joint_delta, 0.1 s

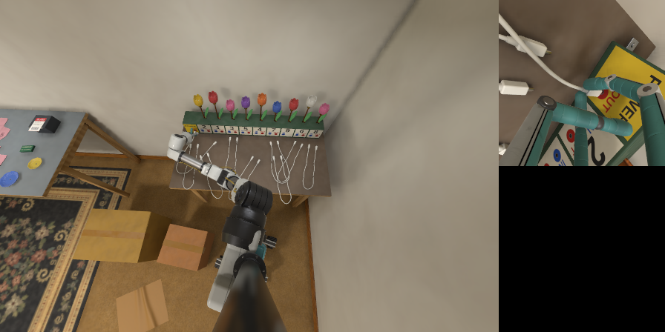R joints 25 21 0 70 -18 -81 68, 594 -631 891, 16 -62 -77, 20 -74 64, 35, tips 0 53 154, 8 4 198, -9 4 198. Torso joints 489. Base. Head -72 66. Camera -5 -66 1991, 12 -38 -92, -95 -31 0

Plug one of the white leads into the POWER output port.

R507513497485512509499485t500500500i488498496m511498496 B500500500
